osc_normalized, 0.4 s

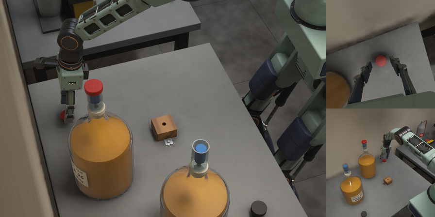R 728 -80 45, 17 1 -99, -1 -100 -2, 64. Base. Camera 735 969 1286, -17 -61 -77, -97 26 1

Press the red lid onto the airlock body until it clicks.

[-0.002, 0.002, -0.090, 0.003, -0.005, 0.000, 0.65, 0.000, 0.000, 0.000]
